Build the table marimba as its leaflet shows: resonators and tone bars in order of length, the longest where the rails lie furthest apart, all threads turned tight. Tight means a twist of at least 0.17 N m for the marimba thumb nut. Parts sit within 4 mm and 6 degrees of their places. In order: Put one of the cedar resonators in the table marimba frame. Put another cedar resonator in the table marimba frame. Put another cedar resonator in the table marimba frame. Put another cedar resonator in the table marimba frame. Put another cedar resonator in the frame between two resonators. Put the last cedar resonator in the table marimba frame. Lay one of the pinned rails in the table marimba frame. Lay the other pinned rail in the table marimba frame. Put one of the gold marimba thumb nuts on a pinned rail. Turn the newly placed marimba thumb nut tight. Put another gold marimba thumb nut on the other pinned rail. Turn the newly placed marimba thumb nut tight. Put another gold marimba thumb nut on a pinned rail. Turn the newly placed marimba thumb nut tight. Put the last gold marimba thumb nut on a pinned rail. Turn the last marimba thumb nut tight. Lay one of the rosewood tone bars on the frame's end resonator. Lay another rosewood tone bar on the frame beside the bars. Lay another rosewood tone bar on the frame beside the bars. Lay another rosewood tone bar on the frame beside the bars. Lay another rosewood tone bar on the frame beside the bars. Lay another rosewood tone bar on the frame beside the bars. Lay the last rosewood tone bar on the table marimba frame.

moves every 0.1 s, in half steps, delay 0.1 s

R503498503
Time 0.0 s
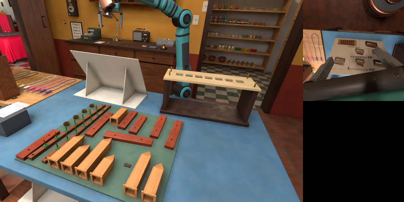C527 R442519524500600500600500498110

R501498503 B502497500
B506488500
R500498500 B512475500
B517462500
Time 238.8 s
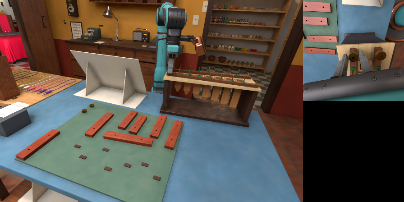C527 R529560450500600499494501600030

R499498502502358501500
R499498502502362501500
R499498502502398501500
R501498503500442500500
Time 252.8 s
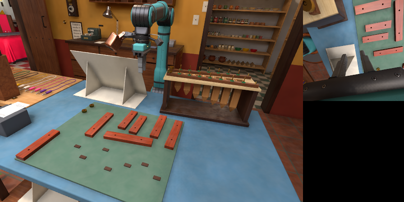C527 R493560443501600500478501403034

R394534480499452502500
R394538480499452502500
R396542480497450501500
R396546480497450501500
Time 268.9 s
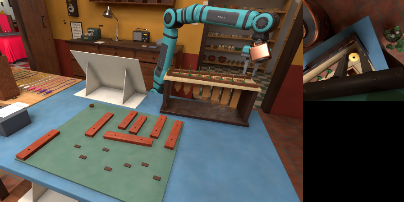C527 R627559451500600500589500454030

R497498501500358500500
R497496501501358498500
R497496501501358498500
R497496503501358498500
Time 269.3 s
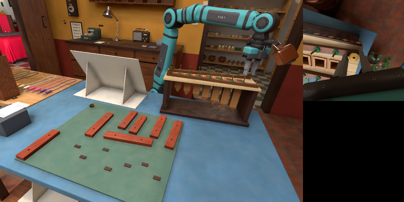C527 R627559451499600500595501532030

R499496502501358498500
R499496504501358498500
R499498502501358498500
R497498501501358498500
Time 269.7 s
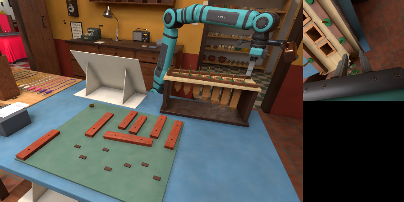C527 R627559451500600500543500590030

R497498501500358500500
R497496501500358500500
R499496502500358500500
R499496502500358500500
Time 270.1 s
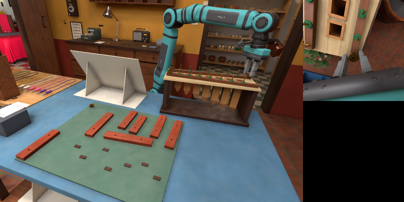C527 R627559451500600500464500593030

R499498502500358500500
R497498501502358501500
R497498503502358501500
R497496501502368501500
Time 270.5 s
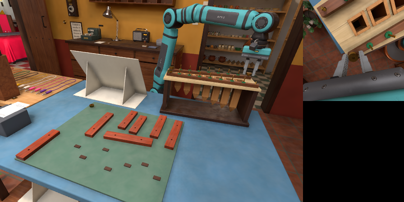C527 R627559451500600500408500539030

R499496504500406500500
hold
hold
R497498501
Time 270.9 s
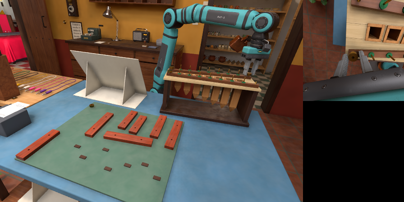C527 R627559451500600500401500489030

hold
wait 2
R499496502500500500494
hold
R499498502500500500494
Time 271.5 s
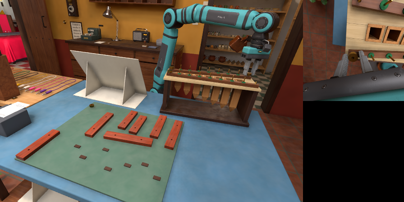C527 R627559451500600500401500489025

hold
R497498501500500500494
R497498501500528500500
R497498501500570500500
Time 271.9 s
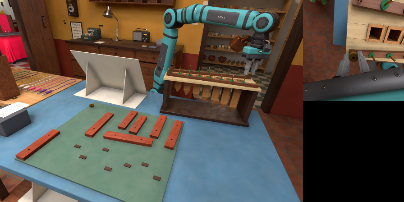C527 R628559451500600500401500489023

R497498501500612500500
R497498501500634500500
R497498501500642500500
R497498501500642500500
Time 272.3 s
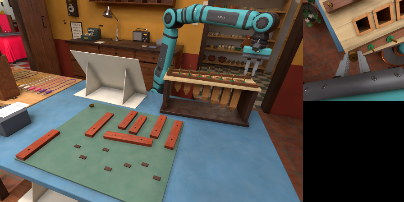C527 R628559451500600500411500546023

R497498501500642500500
R497498501500642500500
R497498501500644500500
R497498501500644500500
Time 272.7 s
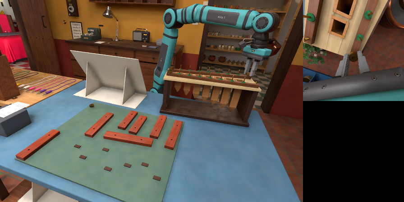C527 R627559451500600501471499596023

R497498501499644502500
R497498501499644502500
R497498501497644501500
R497498501497644501500
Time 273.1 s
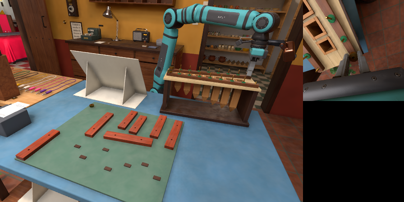C527 R627559451500600501550499587023

R498498499497642501500
R498498499497642501500
R498498499497642501500
R498498499499642502500
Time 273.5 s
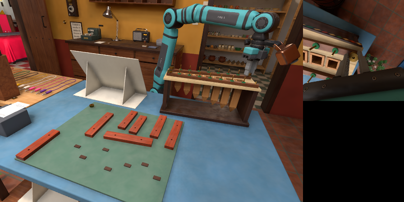C527 R628559451501600501597499524023

R498498499499642502500
R498498499499642502500
R497498501499642502500
R497498501499642502500
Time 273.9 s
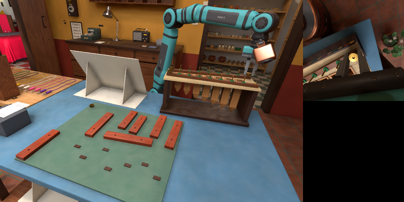C527 R628559451501600500585500447023

R496498500499642502500
R496498500499642502500
R496498500501644503500
R496498500502644501500
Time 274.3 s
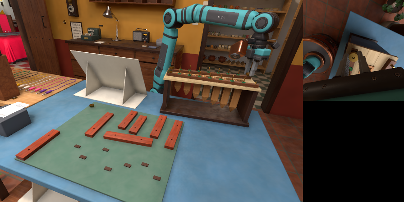C527 R628559451501600500520500402023

R497498501502642501500
R497498501500626500500
R497498501502584501500
hold
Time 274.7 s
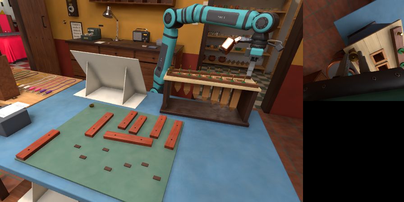C527 R628559451500600500447500415023

hold
hold
R497498501500500500500
hold
R497498501500500500510
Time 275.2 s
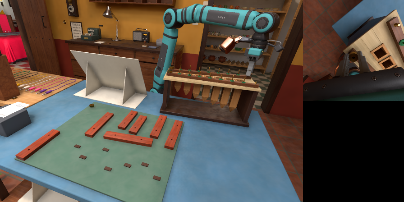C527 R628559451500600500437500422023

R497498501500500500507
R497496503500496500500
R497496503500462500500
R497496503500420500500
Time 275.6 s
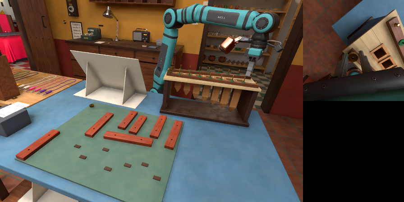C527 R627560451500600500437500422030

R499498502500382500500
R499498502498364499500
R499498502498358499500
R497496503498358499500
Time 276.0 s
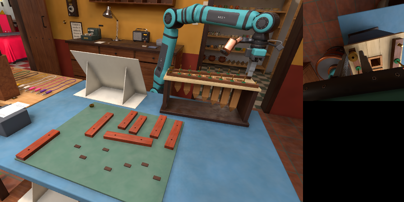C527 R628560451500600501486501401030

R497496503500358500500
R497496503500358500500
R497498501500358500500
R499498502498358499500
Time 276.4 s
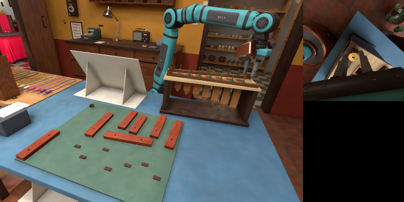C527 R627559451500600501562501421030

R499498502499358497500
R499496504499358497500
R497496503501358498500
R497496501500358500500
